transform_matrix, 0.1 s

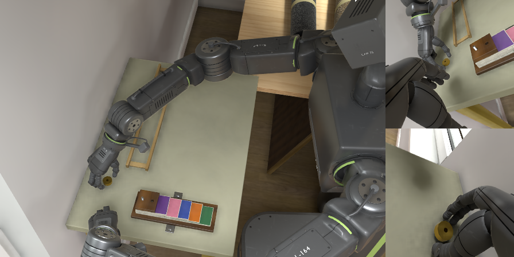R 650 4 15, 0 0 -100, 70 72 0, 35, tips 13 16 104, 20 63 105, 5 63 105, -8 34 55, -18 33 50. L 598 197 88, 1 -7 -100, -20 98 -7, 81, tips 13 10 103, 18 -89 104, 3 -90 105, -11 -90 102, -24 -88 86. Base. Camera 414 655 1117, 1 -60 -80, -100 -3 1
right matrix: -0.717 0.697 -0.002 0.650 0.697 0.717 -0.001 0.004 0.001 -0.002 -1.000 0.015; gripper: 0.035; thumb: 0.013 0.016 0.104; index: 0.020 0.063 0.105; middle: 0.005 0.063 0.105; ring: -0.008 0.034 0.055; little: -0.018 0.033 0.050
left matrix: -0.980 -0.198 0.005 0.598 -0.198 0.978 -0.072 0.197 0.009 -0.072 -0.997 0.088; gripper: 0.081; thumb: 0.013 0.010 0.103; index: 0.018 -0.089 0.104; middle: 0.003 -0.090 0.105; ring: -0.011 -0.090 0.102; little: -0.024 -0.088 0.086
base: 0.000 0.000 0.000

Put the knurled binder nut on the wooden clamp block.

right matrix: -0.718 0.697 -0.002 0.650 0.697 0.718 -0.001 0.005 0.001 -0.002 -1.000 0.015; gripper: 0.032; thumb: 0.013 0.018 0.104; index: 0.020 0.060 0.105; middle: 0.005 0.061 0.105
left matrix: -0.980 -0.198 0.005 0.598 -0.198 0.978 -0.072 0.197 0.010 -0.071 -0.997 0.088
